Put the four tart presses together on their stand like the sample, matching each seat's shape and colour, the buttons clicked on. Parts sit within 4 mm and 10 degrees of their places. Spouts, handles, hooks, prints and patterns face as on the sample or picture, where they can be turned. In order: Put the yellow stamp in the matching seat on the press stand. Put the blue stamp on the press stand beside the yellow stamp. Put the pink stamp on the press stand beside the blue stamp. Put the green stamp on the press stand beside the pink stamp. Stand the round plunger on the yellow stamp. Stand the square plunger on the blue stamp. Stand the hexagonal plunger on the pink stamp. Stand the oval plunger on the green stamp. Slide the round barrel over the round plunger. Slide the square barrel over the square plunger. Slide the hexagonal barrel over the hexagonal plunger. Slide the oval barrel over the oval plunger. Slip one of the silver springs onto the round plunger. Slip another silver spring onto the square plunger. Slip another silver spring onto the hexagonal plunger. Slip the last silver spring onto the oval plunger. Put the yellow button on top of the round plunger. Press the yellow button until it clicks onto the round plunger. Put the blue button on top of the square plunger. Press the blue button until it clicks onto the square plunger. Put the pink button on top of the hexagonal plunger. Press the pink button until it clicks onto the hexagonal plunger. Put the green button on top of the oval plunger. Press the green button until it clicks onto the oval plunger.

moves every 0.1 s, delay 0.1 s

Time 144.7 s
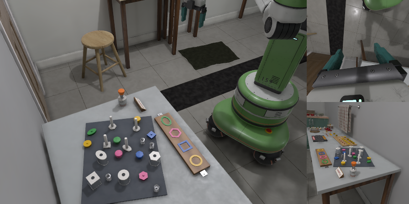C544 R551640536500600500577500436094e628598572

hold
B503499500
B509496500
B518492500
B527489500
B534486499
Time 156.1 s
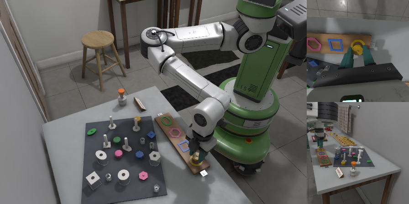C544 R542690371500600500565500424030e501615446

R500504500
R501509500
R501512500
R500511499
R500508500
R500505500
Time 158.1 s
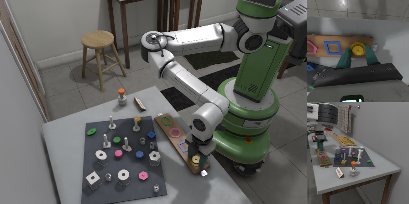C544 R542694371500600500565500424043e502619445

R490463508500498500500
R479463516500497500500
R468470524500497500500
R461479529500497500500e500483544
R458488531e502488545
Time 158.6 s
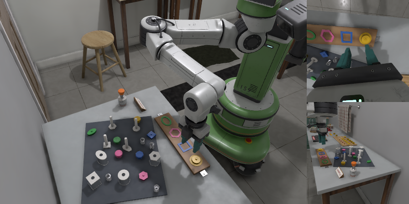C544 R531676379500600500568500427043e501605461

R456495531500498500500e504494543
R456499532500497500500
R458501531500497500500
R461503528501498501500
R468506523501498501500
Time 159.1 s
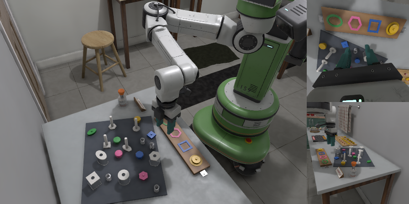C544 R509675396500600499572499430043e504605483

R476509517500498500500e504503516
R487510510
R496510503
R500507500
hold
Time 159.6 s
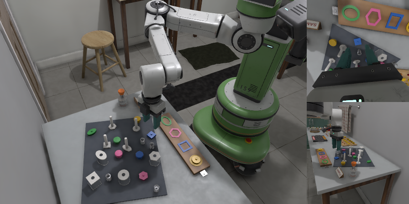C544 R500679402500600500573499432043e505607487

hold
hold
hold
R500505500
R500512500
R500522500
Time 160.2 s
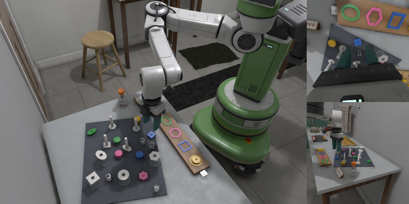C544 R500682402500600500573500432043e505609487

R500529500
R500530500
R500525500e499512496
R500518500e500509498
R500511500500500500480e500507499
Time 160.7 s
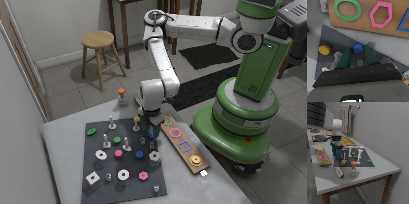C544 R500696402500600500573500432043e504617486

R500505500
R501503500
hold
hold
hold
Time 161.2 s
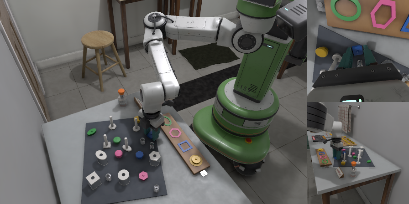C544 R500698402500600500573500432028e504618485

hold
hold
R500500500500500500494
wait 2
R500494500
R501487500500501500500
R506478498500504501500
R514472494500507500500
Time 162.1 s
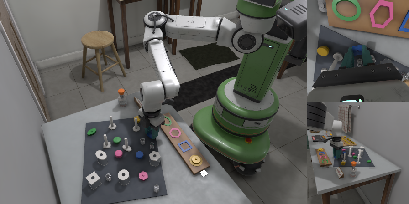C544 R500695402500600500573500431027e504617486

R527474489500509500500
R537481485500510500500
R543490482500511500500e495493476
R545497481500511499500
R543501483500510499500
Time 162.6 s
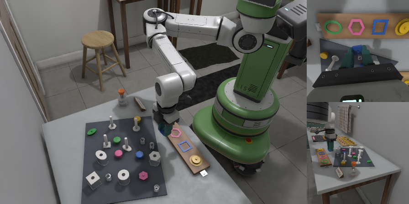C544 R518684394499600500559500419027e502612476

R538504485500509500500
R529508488500507500500
R519511492500505500500
R510510496500503499500
R504508499
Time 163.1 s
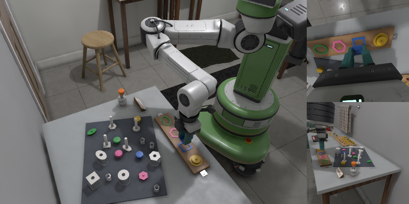C544 R533688388500600500547500412027e501617466

R500505500
hold
hold
R500500500
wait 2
R500505500
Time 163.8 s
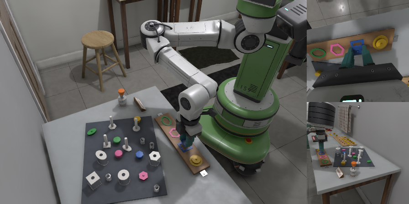C544 R533690388500600500547500412027e501618466

R500509500
R500511500
R499510500
R499508500e500502500
R500505500
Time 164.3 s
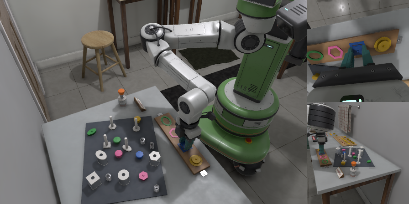C544 R533695388501600500547500412027e501621466

hold
hold
R500500500500500500513
hold
hold
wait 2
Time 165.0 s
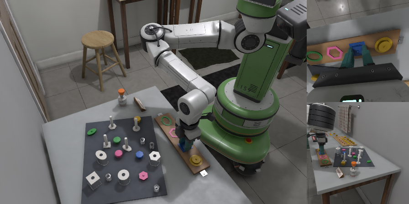C544 R533695388500600500547500412031e501621466

hold
hold
hold
R500493500500500500506
R499486499
R494477495500499500500
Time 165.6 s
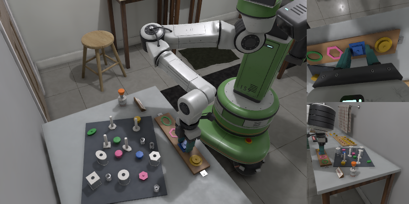C544 R533694387500600500547500412046e501620466

R486471488500498500500
R475475480500497500500
R466483473500496500500
R461490469500496500500e500491480
R460494468500496501500e500494478
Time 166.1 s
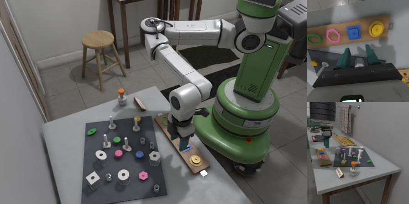C544 R521682378501600500551500414046e500613460

R460498468500496501500e501497476
R461501468499496500500e502502472
R463502470499496500500e502505473
R466503473500497501500e503504475
R473507478500498501500e504505477
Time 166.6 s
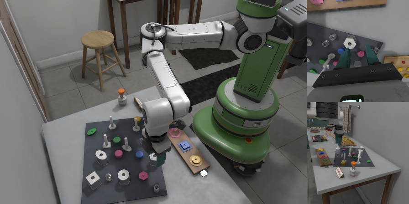C544 R500682361501600500557500418046e501613445

R480510484500498501500
R489510492
R497509498
R500505500
R500502500
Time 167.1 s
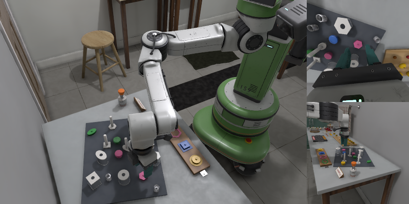C544 R493687356500600500559500419046e502616440

hold
hold
hold
R500505500
R500512500
R500519500
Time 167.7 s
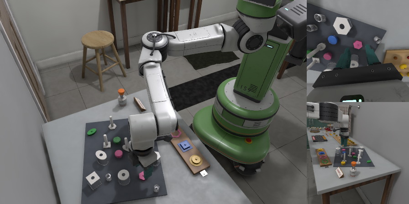C544 R493689356500600500559501419046e503618440

R500522500499499500500
R500518500
R500512500500500500479
R500506500e501501499
Re500498499
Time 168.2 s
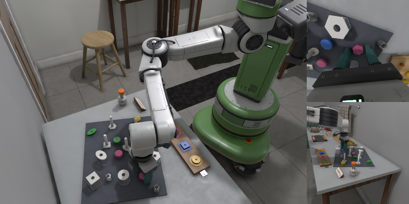C544 R493697356500600500560500420046e503623440

R500500500
hold
hold
hold
R500500500500500500494
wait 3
R500493501
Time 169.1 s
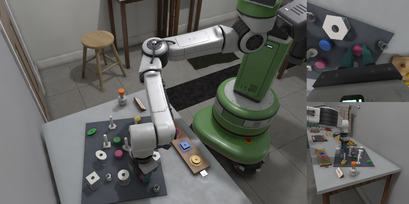C544 R493698356500600500560500420029e503623440

R501485502500499500500
R504474505500497500500
R508467511500494500500e496480514
R514466523500493500500e494476525
R521472533500492499500
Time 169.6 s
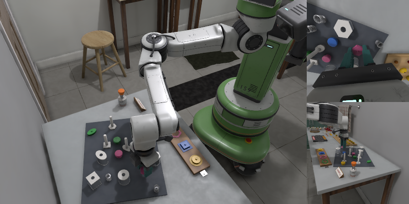C544 R494688358499600500563500422029e502617443

R526481540501492499500
R528489543501492500500e498491541
R528495544500492500500e500493542
R528499544500492499500e502494541
R529502544501492499500
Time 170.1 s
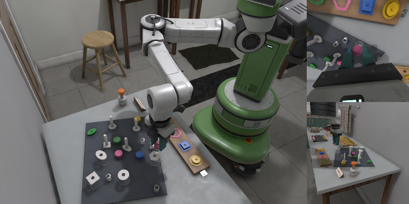C544 R509679381499600499575500434029e501609468

R529504543501492499500
R526509541500493499500
R523514536500493500500
R517518526501494500500
R510520515501496500500
